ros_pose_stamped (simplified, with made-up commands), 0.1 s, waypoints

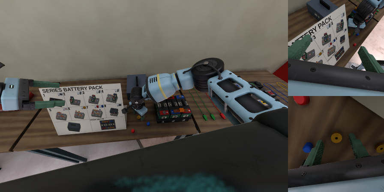R 448 -54 38, 1 0 -100, 84 55 1, 58. L 446 259 335, 36 -74 -57, -90 -43 -1, 110. Base. Camera 122 -17 614, 64 -14 -75, -22 -98 0
right_pose: {position: {x: 0.4484, y: -0.0536, z: 0.0383}, orientation: {x: 0.476, y: 0.879, z: 0.003, w: 0.006}}
right_gripper: {position: 0.0583}
left_pose: {position: {x: 0.4463, y: 0.2588, z: 0.3349}, orientation: {x: 0.749, y: -0.474, z: 0.393, w: 0.244}}
left_gripper: {position: 0.1100}
base: {forward: 0.0000, left: 0.0000, turn_left: 0.000}

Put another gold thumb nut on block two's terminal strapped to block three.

right_pose: {position: {x: 0.4489, y: -0.0533, z: 0.0362}, orientation: {x: 0.479, y: 0.878, z: 0.003, w: 0.004}}
right_gripper: {position: 0.0493}
left_pose: {position: {x: 0.4469, y: 0.2587, z: 0.3346}, orientation: {x: 0.749, y: -0.474, z: 0.392, w: 0.245}}
base: {forward: 0.0004, left: -0.0002, turn_left: 0.000}
